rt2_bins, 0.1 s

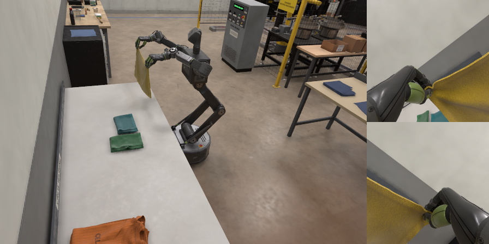R 523 -152 1232, 58 3 -82, 82 3 58, 0, tips 13 38 124, 21 49 125, 2 47 126, -13 47 122, -27 49 110. L 510 236 1225, 56 -1 -83, -83 -1 -56, 0, tips 15 -43 123, 20 -56 126, 4 -55 125, -12 -49 121, -28 -50 110. Base. Camera 870 2022 2001, -30 -76 -58, -95 31 8

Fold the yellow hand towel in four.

0 128 128 128 128 128 128 255 128 128 128 128 128 128 128 128 128 128 128 128 128 128 128 128 128 128 129 127 129 255 128 128 128 128 128 128 128 128 128 128 128 128 128 128 128 128 128 128
